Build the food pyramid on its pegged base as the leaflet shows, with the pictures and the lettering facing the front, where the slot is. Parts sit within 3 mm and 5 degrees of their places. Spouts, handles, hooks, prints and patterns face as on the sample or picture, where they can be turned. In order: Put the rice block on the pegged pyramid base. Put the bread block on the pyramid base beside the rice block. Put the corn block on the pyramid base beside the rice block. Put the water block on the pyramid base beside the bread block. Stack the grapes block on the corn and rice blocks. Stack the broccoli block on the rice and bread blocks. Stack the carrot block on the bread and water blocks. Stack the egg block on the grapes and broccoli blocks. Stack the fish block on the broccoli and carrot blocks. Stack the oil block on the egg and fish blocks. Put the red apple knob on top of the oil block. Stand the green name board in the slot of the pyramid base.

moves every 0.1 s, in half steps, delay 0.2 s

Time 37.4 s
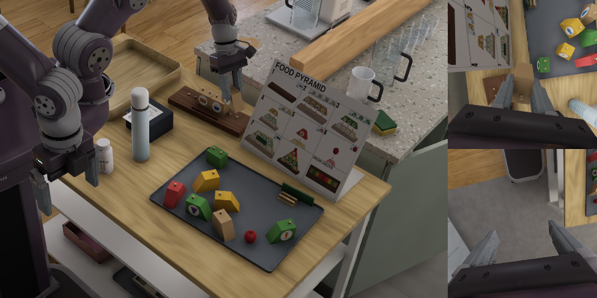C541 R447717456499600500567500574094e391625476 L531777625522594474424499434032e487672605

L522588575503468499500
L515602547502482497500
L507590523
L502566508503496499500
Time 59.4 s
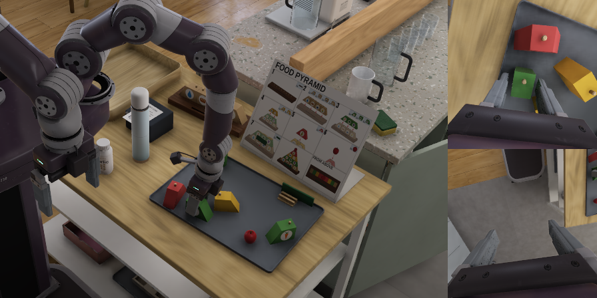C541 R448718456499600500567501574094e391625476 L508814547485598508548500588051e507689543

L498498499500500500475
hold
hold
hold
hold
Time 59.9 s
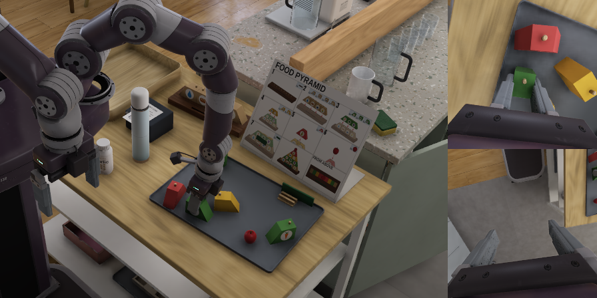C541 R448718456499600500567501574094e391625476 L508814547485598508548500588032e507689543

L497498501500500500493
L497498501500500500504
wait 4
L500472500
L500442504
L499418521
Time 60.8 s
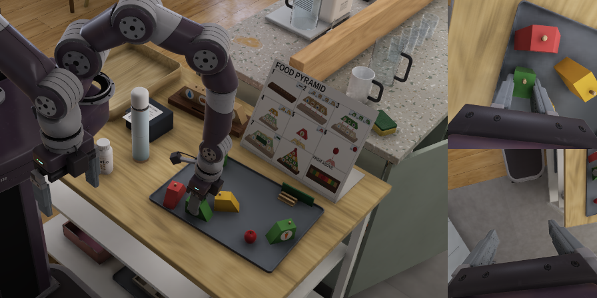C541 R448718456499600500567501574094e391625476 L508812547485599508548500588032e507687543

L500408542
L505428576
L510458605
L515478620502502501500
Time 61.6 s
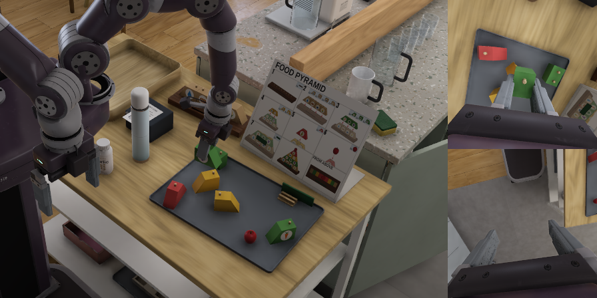C541 R448718456499600500567500574094e391625476 L512792579485599507549501587032e502669567

L526492625
L526494625503504499500
L526496625503506499500
L526496625503506499500
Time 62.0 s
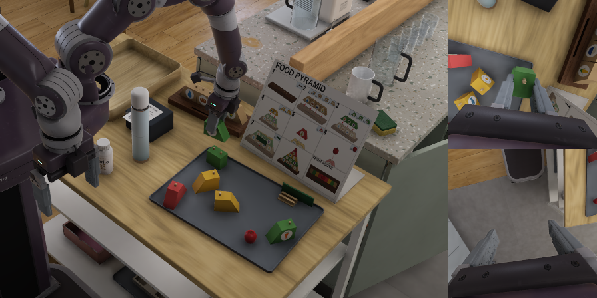C541 R447718456499600500567500574094e391625476 L518791606485599508552501585032e500672584

L525496624503506499500
L524498621
L525500612
L519508587
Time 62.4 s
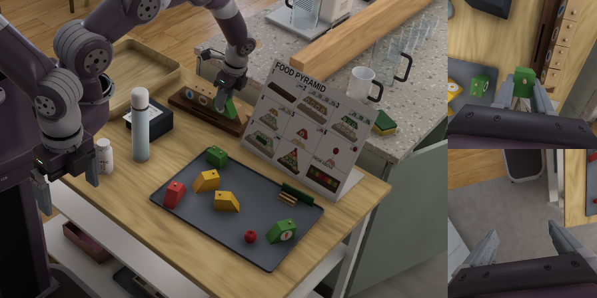C541 R447718456499600500567500574094e391625476 L524791632485599509556501583032e498680597

L511514558
L504508528
L500500507
hold
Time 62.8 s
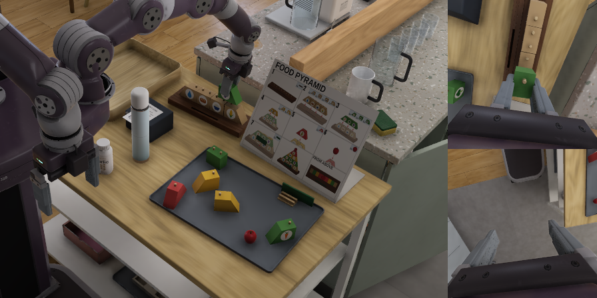C541 R447717456499600500567500574094e391625476 L527793649485598509556500583032e496694606

L498498499
hold
L497504501500502500500
L498510499
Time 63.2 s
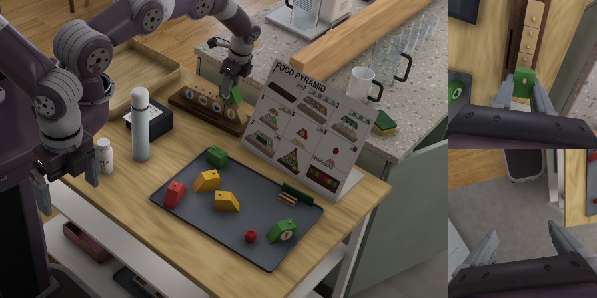C541 R447718456499600500567500574094e391625476 L527793649486598510556500583032e496694606

L498510499
L498508499
L498508499
L498508499
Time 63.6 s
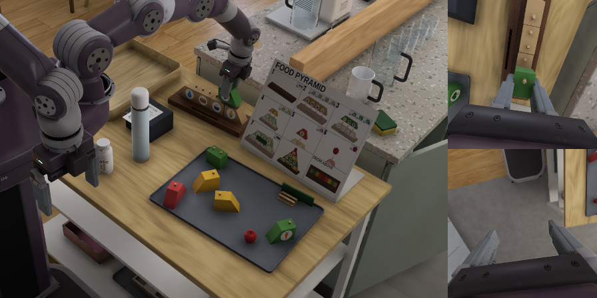C541 R447718456499600500567501574094e391625476 L527795649486598510557500582032e496696606

L498510499
L498510499
hold
hold
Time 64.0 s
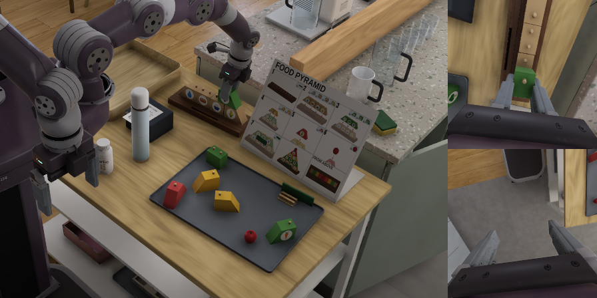C541 R447718456499600500567500574094e391625476 L527798650485598510556500583032e496698606

hold
L498498499
hold
hold
hold
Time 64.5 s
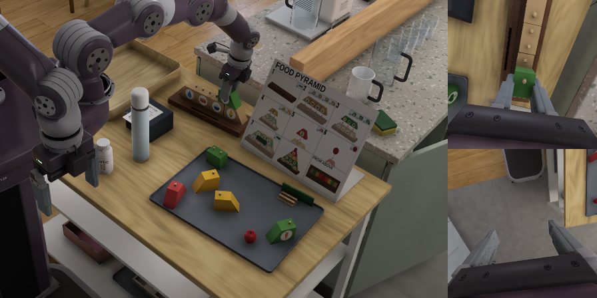C541 R447718456499600500567501574094e391625476 L527798650486598510557500583032e496698606

L498498499500500500513
hold
hold
hold
hold
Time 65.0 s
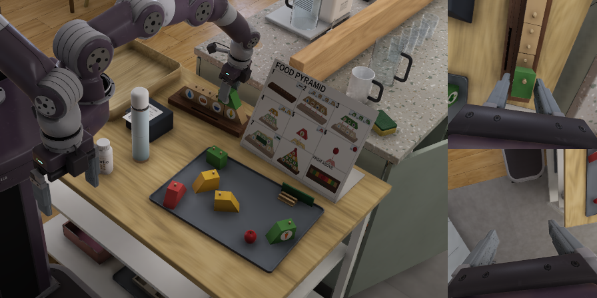C541 R447718456499600500567501574094e391625476 L527798650485598510556500583045e496698606

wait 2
L499476497500500500506
L499452494
L498432473502502501500
L495426447502504504500
L491446417505506508500
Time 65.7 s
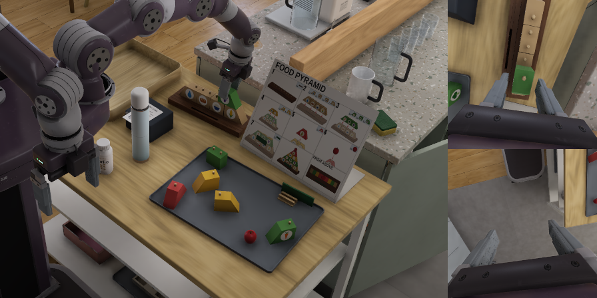C541 R447718456499600500567501574094e391625476 L527791649486598510557500582051e496689604

L486478393505506510500
L483506386505506510500
L481522387504506509500
L478534387504506509500
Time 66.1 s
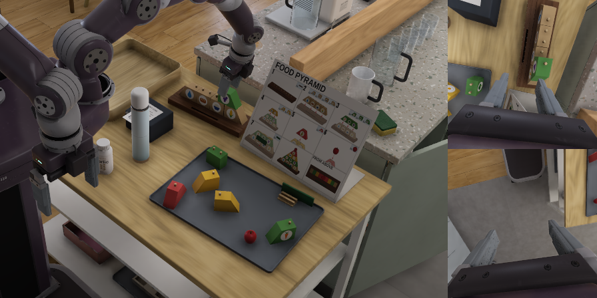C541 R447718456499600500567501574094e391625476 L525783630481597515560499580051e499675592

L477540394505506508500
L477552404505506508500
L482558418503506507500
L488556448502504504500
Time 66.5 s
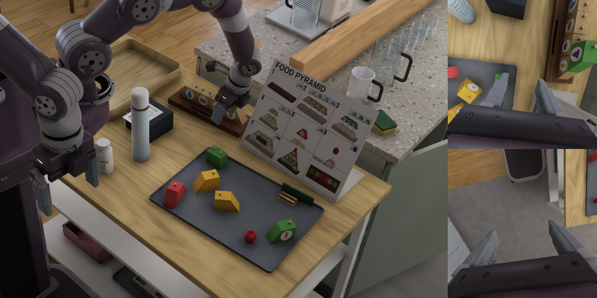C541 R447718456499600500567501574094e391625476 L521791607476595521564499577051e505677579

L491546476
L495526492
L497508498
hold
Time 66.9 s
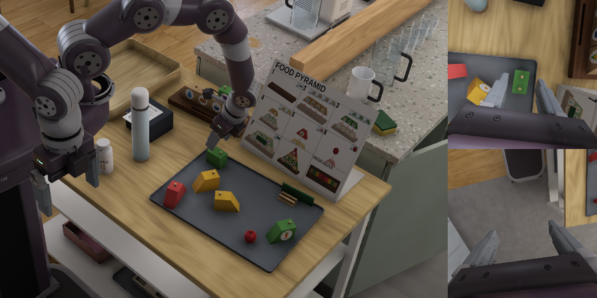C541 R448718456499600500567501574094e391625476 L520802597474594523566500575051e508685575

hold
L500518500
L502540501500498500500
L500548500
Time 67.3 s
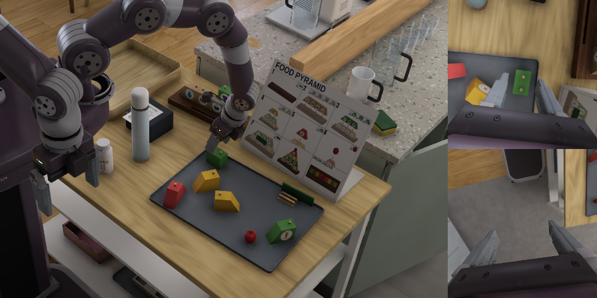C541 R447718456499600500567500574094e391625476 L520803597474594523566500575051e509687575

L498540499
L498522499498500499500
hold
L496498500
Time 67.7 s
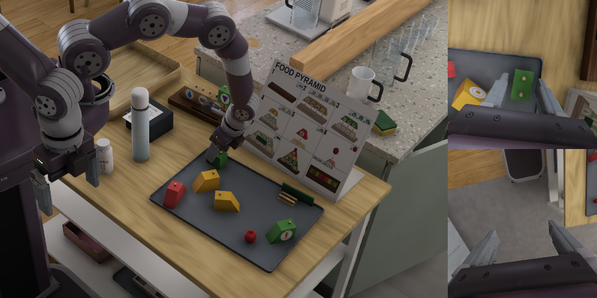C541 R448718456499600500567501574094e391625476 L520813597474594522565500576051e510695575

hold
hold
hold
L498498499500500500475
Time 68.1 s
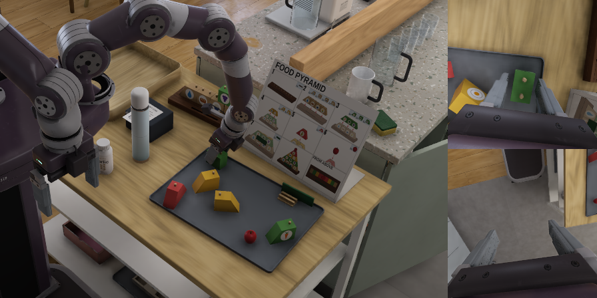C541 R447718456499600500567500574094e391625476 L520813597474594522565500576051e510695575

hold
hold
hold
hold
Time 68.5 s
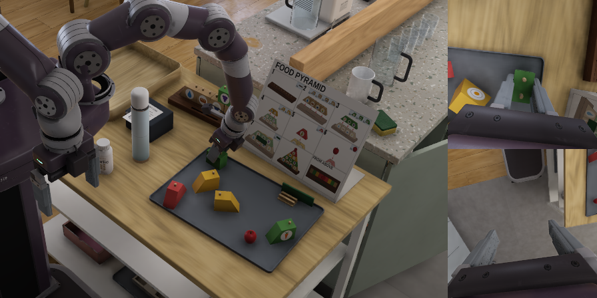C541 R447718456499600500567501574094e391625476 L520813597474594522565501576032e510695575

L497498501500500500494
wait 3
L496472502500498500500
L493446507500492500500
L483436516500472500500
L475438522502450501500
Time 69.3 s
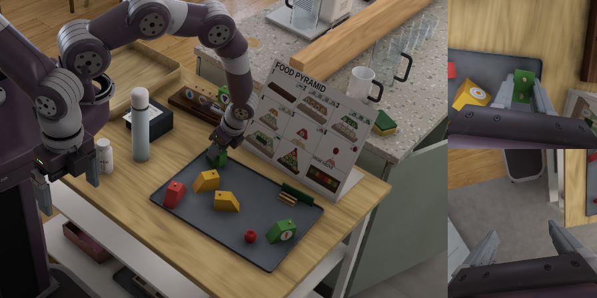C541 R448718456499600500567501574094e391625476 L520810597474594521564500577032e509693576

L473448525502440501500
L473460525500438500500
L474468526500438500500
L474470526500438500500
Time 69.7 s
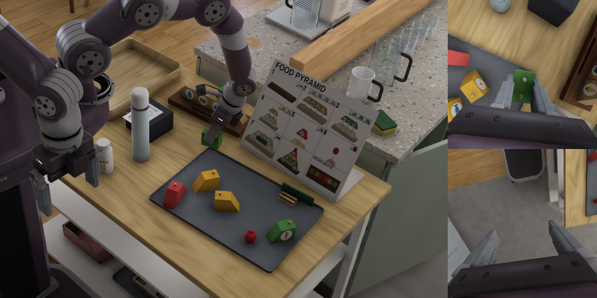C541 R447718456499600500567501574094e391625476 L514797603468594509526500596032e504681583

L471472527500438500500
L473474528499438502500
L477476530499438502500
L477478530502438501500
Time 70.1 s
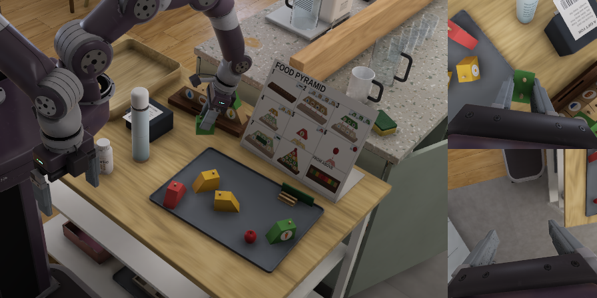C541 R447718456499600500567500574094e391625476 L509792608467594495485500599032e500678590

L478478531502440501500
L480478532500440500500
L481480535500438500500
L484480537500438500500
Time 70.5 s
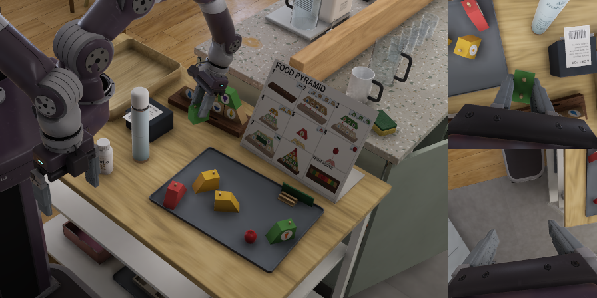C541 R447718456499600500567500574094e391625476 L504787616474594479437500578032e491676601

L488480538500440500500
L490482539500440500500
L495484542500438500500
L500484542500438500500
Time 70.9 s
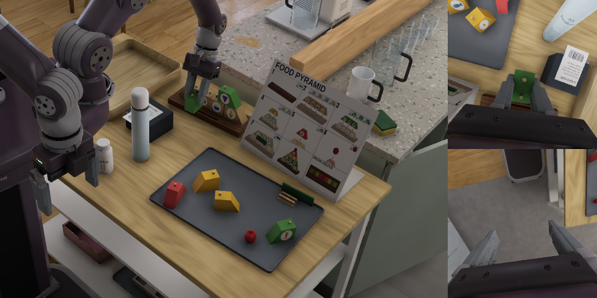C541 R447718456499600500567500574094e391625476 L501783623485594470411500546032e485675607

L506484544502440501500
L508486545502440501500
L514488546500438500500
L519490545501438498500
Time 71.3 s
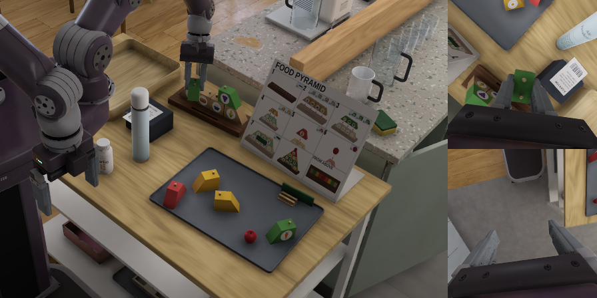C541 R447717456499600500567500574094e391625476 L502780634501594466400500495032e477675614

L522494544501438498500
L525496544501438498500
L526500545502438501500
L528508546502440501500
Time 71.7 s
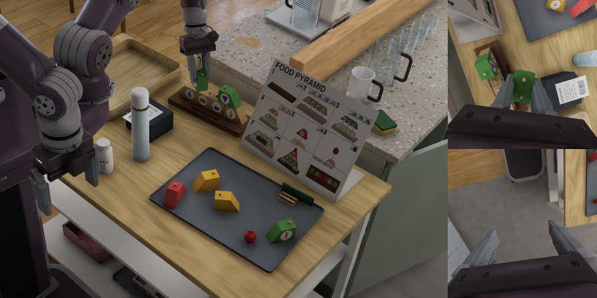C541 R447717456499600500567500574094e391625476 L506779643516594469411500455032e474677617

L533528549501446498500
L535548550501456498500
L524556534503474499500
L510552514
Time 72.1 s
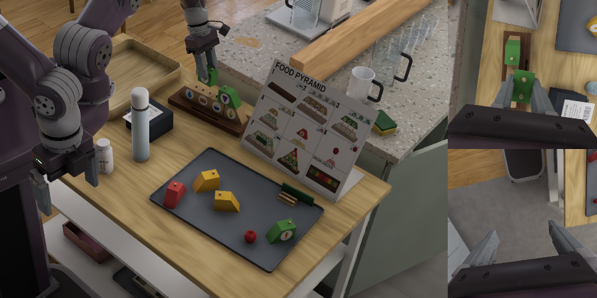C541 R447717456499600500567500574094e391625476 L514785655527594479440499420032e474687620

L503530502
hold
L498498496500500500500
hold
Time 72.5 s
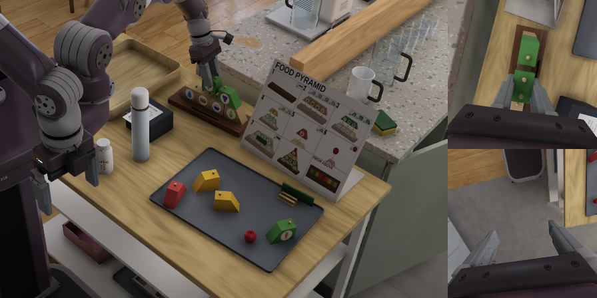C541 R447717456499600500567501574094e391625476 L516792658529594481444501417032e475694621

L499498497
L507502493
L511506486499502502500
L507508488
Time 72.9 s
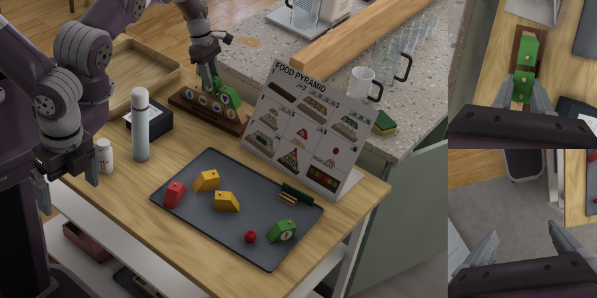C541 R447717456499600500567501574094e391625476 L516792657529594481444500417032e475694621

L503508495
L501508498
L498508499
L498510499
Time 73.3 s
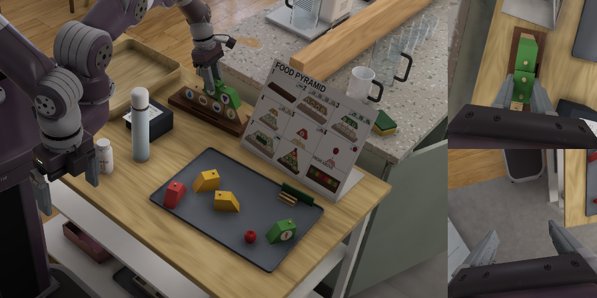C541 R447717456499600500567501574094e391625476 L517795656528594480443499418032e476696620

L499510497
L499506497
hold
hold
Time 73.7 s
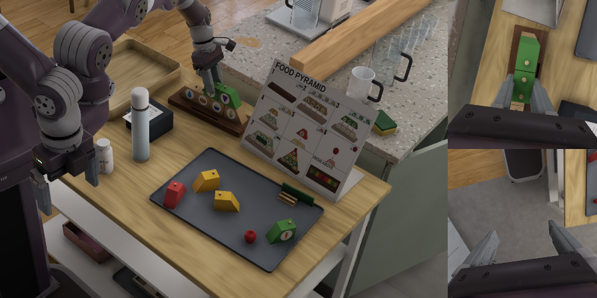C541 R447717456499600500567500574094e391625476 L517797656528594480443500418032e476698621

hold
L500498500500500500500
hold
hold
hold
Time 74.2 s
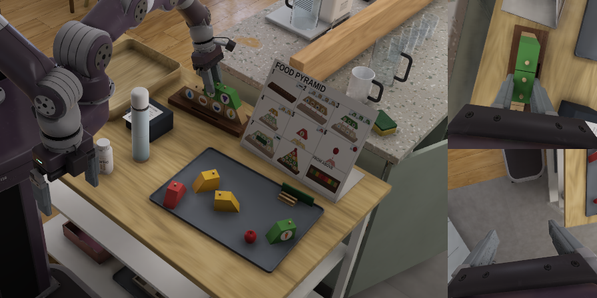C541 R447718456499600500567501574094e391625476 L517797656528594480443500418032e476699621

L499498497500500500513
hold
hold
hold
hold
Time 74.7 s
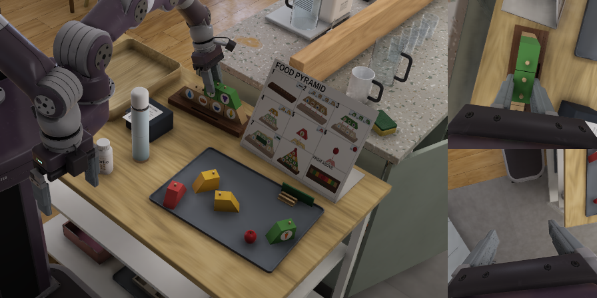C541 R447717456499600500567501574094e391625476 L517797656528594480443500418032e476698621

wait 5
L499498497
L498498496
hold
hold
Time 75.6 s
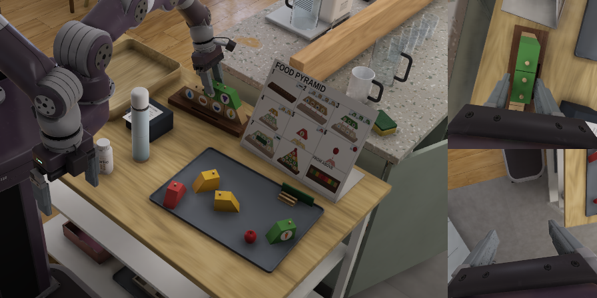C541 R447717456499600500567501574094e391625476 L518797656528594480443500418045e476698621

L500470496500500500506
L506444487500504500500
L518428459502514501500
L532426430502528504500
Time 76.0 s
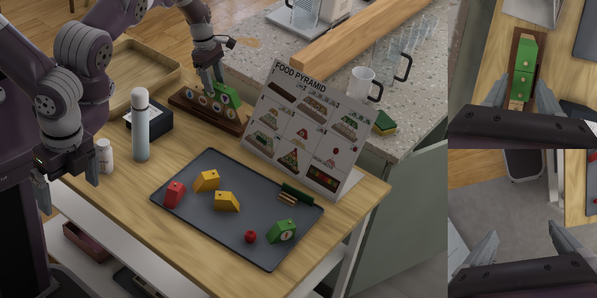C541 R447717456499600500567501574094e391625476 L518793655528594480443500418051e476696620

L546444404504544505500
L552470389506558506500
L553488384507564507500
L551496383507564507500
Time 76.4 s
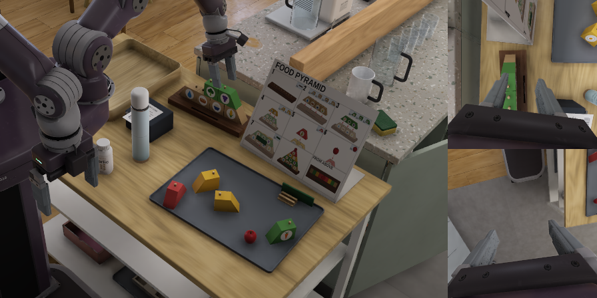C541 R447718456499600500567501574094e391625476 L525780639520595478424501435051e482680613

L549502382507564504500
L547508383508564503500
L544512384509564501500
L544514384508564498500
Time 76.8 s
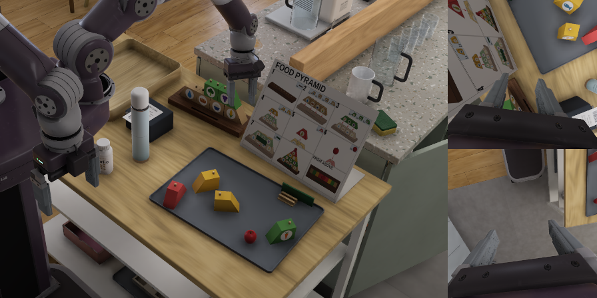C541 R447718456499600500567501574094e391625476 L538781611503598479401499483051e498675595

L541518384508564498500
L537522384508564498500
L537524384508564495500
L537524384509564494500
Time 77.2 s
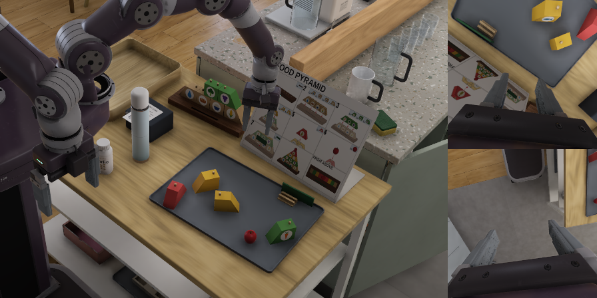C541 R447718456499600500567501574094e391625476 L548785586495599487405499532051e508677577

L532526384507564493500
L532528384505562492500
L532530384505562492500
L530532384504560490500
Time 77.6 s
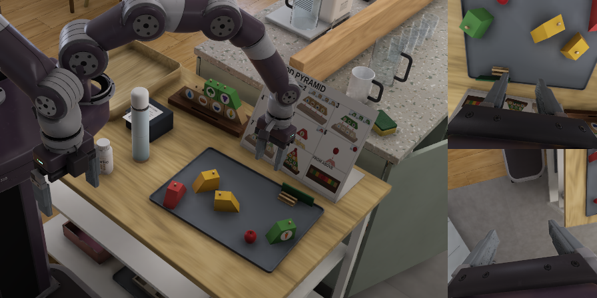C541 R448718456499600500567501574094e391625476 L554791563494600495427500568051e512680563

L528534386503548492500
L526534394501534494500
L518534417500520496500
L512530446
